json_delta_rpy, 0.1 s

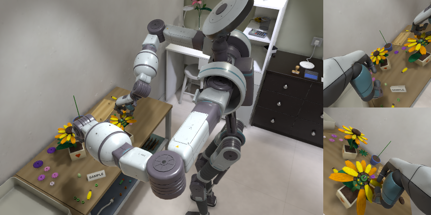R 566 73 203, 3 -5 -100, 100 -4 3, 6, tips 24 38 134, 26 75 136, 9 54 88. L 602 439 303, 0 0 -100, -87 49 0, 14, tips 24 -34 133, 26 -82 135, 9 -54 93. Base. Camera -27 1146 1271, 24 -73 -64, -95 -31 0

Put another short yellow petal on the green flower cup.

{"right": {"grip": 0.04}}
